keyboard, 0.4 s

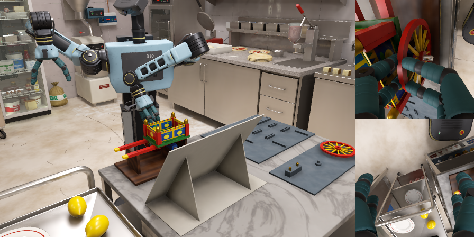R -510 281 1164, 0 100 0, 96 0 28, 112, tips 19 -66 131, 19 66 131, -19 66 131, -19 -66 131. L -117 504 1202, 39 88 -27, -38 42 82, 0, tips 19 -9 120, 19 -25 133, -19 -22 132, -19 -6 119. Base. Camera 645, -1 37 93, 100 2 0

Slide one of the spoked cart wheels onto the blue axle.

L> z34 thumb 1 36 17 index 0 -13 -1 middle 0 -16 0 ring 0 21 13
